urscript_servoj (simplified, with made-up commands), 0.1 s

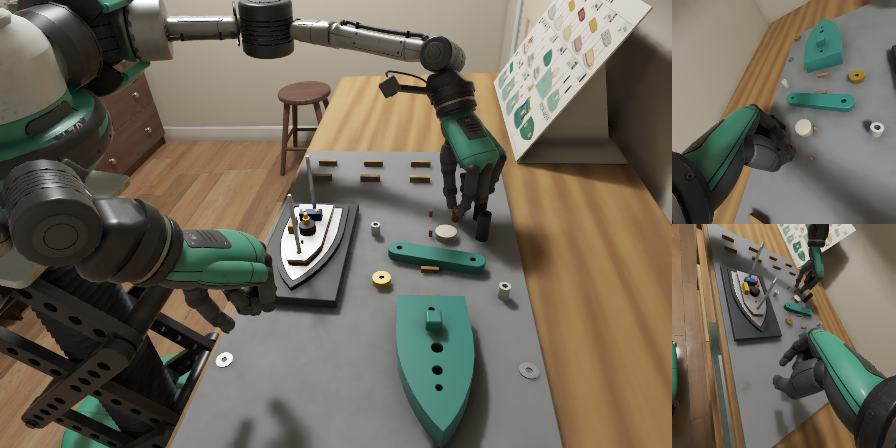R joints 96 82 -88 128 92 -54 -2, 427 -201 92, -1 0 -100, 67 74 0, 7, tips 15 31 124, 15 63 125, 7 43 74, -10 40 66, -22 40 59. L joints 93 24 -90 50 113 -57 -36, 666 89 39, -9 -6 -99, -57 82 0, 0, tips 15 -36 124, 16 -57 126, 7 -44 74, -10 -40 66, -21 -39 59. Torso joints 229. Base. Camera 615 -492 442, -19 78 -60, 98 18 -9
right: servoj([1.6804, 1.4296, -1.5293, 2.2374, 1.5983, -0.9373, -0.0287])
right: rq_move(236)
right: set_thumb([0.015, 0.031, 0.124])
right: set_index([0.015, 0.063, 0.125])
right: set_middle([0.007, 0.043, 0.074])
right: set_ring([-0.010, 0.040, 0.066])
right: set_little([-0.022, 0.040, 0.059])
left: servoj([1.6181, 0.4204, -1.5641, 0.8773, 1.9750, -0.9877, -0.6201])
left: rq_move(255)
left: set_thumb([0.015, -0.036, 0.124])
left: set_index([0.016, -0.057, 0.126])
left: set_middle([0.007, -0.044, 0.074])
left: set_ring([-0.010, -0.040, 0.066])
left: set_little([-0.021, -0.039, 0.059])
set_torso([0.229])
set_base([0.000, 0.000, 0.0000])

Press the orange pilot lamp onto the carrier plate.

right: set_index([0.015, 0.064, 0.125])
right: set_ring([-0.010, 0.040, 0.065])
right: set_little([-0.021, 0.040, 0.059])
left: servoj([1.6181, 0.4200, -1.5641, 0.8764, 1.9753, -0.9880, -0.6205])
left: set_thumb([0.015, -0.041, 0.124])
left: set_index([0.017, -0.051, 0.126])
left: set_ring([-0.010, -0.040, 0.065])
set_base([0.000, 0.000, 0.0001])
